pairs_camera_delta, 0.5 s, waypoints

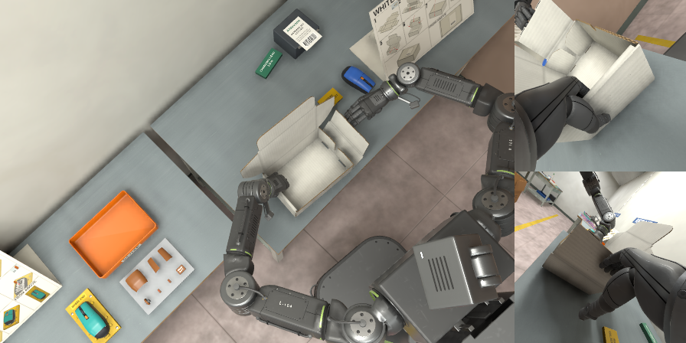R 324 -158 1509, -32 47 82, -79 35 -50, 76, tips 13 -5 104, 18 83 105, 3 84 105, -10 84 102, -23 82 89. L 65 67 1546, -5 29 96, -82 53 -20, 3, tips 14 -31 103, 14 -47 103, 4 -47 103, -10 -47 100, -23 -49 91. Base. Camera 1540, -7 -27 -96

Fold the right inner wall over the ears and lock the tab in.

R: position x=-79 y=+55 z=-1 rotation rx=-6.1 ry=-9.2 rz=-4.5 grip=-36 thumb thumb_x=+1 thumb_y=+28 thumb_z=+0 index index_x=+0 index_y=-14 index_z=+1 middle middle_x=+0 middle_y=-8 middle_z=+0 ring ring_x=+0 ring_y=-7 ring_z=+0 little little_x=-1 little_y=-4 little_z=+1 | L: position x=+1 y=+1 z=+7 rotation rx=-0.2 ry=+0.1 rz=+0.0 grip=-3 thumb thumb_x=+2 thumb_y=-29 thumb_z=-16 index index_x=+3 index_y=+15 index_z=-6 middle middle_x=+0 middle_y=+4 middle_z=-2 ring ring_x=+0 ring_y=+0 ring_z=+0 little little_x=+0 little_y=-1 little_z=+0 | base forward=+0 left=+0 turn_left=+0.0
